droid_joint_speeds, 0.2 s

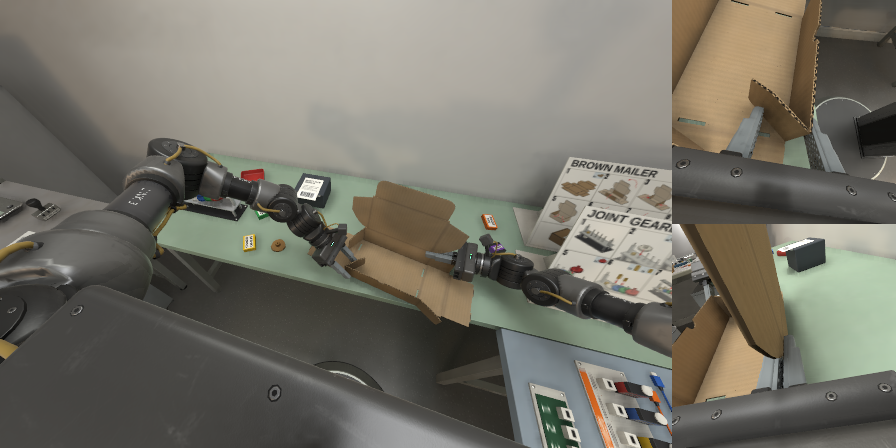R joints 63 42 -108 79 8 38 -119, 556 -146 64, 15 95 -27, 99 -17 -3, 3. L joints 77 35 -117 100 -22 13 -128, 449 81 37, -12 -71 -70, -99 17 0, 47. Torso joints 732. Base. Camera 121 23 662, 60 19 -78, 30 -95 0

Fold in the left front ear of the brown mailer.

[0.00, 0.00, 0.00, -0.01, 0.00, 0.01, 0.00, 1.00, -0.03, -0.09, 0.03, 0.06, 0.00, -0.13, 0.07, 0.90, 0.000, 0.000, 0.000, 0.00]
